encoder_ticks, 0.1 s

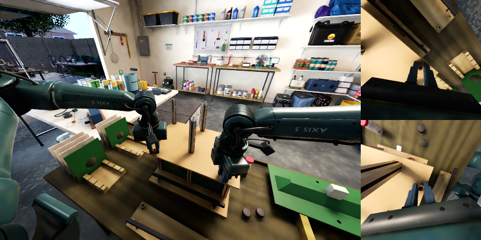R joints 109 19 -103 108 -78 79 153, 386 -20 222, 5 -1 -100, -91 -41 -4, 16. L joints 122 55 -121 118 -79 77 -99, 412 243 222, 6 1 -100, -41 91 -1, 15. Torso joints 488. Base. Head 19 31. Camera 115 30 569, 81 28 -51, 33 -94 0
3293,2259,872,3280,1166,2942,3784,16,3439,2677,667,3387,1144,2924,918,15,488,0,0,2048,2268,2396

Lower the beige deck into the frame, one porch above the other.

3272,2257,854,3289,1133,2920,3791,0,3411,2680,659,3387,1123,2900,926,0,489,0,0,2048,2268,2396
